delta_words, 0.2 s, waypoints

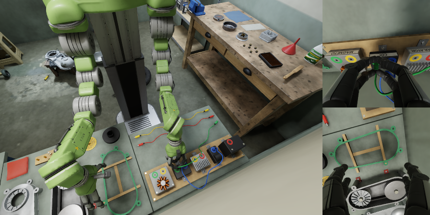R -236 669 64, 8 100 -5, 17 -6 -98, 126, tips 18 -74 147, 18 74 147, -18 74 147, -18 -74 147. L 99 756 168, 12 90 -42, 96 0 28, 0, tips 18 4 145, 18 -5 145, -18 -8 146, -18 8 147. Base. Camera 830, 2 83 56, 100 -3 0

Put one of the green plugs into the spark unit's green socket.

R down 1 near 1 L down 10 away 1 tipaway 1t500467474i500547457m500549456r500450455 B500500500
